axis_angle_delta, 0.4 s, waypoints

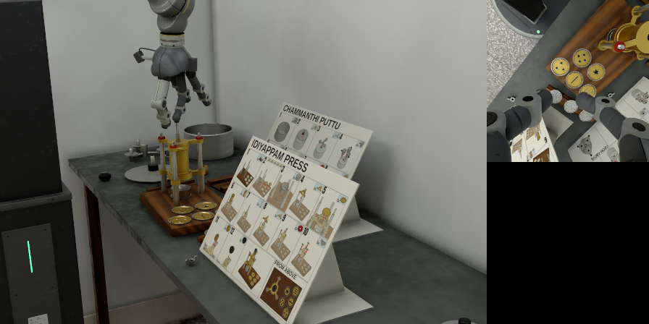R -178 -371 1081, 10 2 -99, 62 -78 5, 27, tips 0 -30 175, 30 124 158, 0 20 177, -30 124 158. Base. Camera -1699 179 1437, 86 -42 -29, -44 -90 -3

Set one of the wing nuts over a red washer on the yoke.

position: 0.0 0.0 0.0; rotation: 0.26 -0.26 -0.93 0.6; gripper: 2.2; thumb: 0.0 0.5 -0.1; index: 0.0 0.0 0.0; middle: 0.0 -0.3 0.0; ring: 0.0 -0.1 0.1
base: -10.8 0.0 -0.1
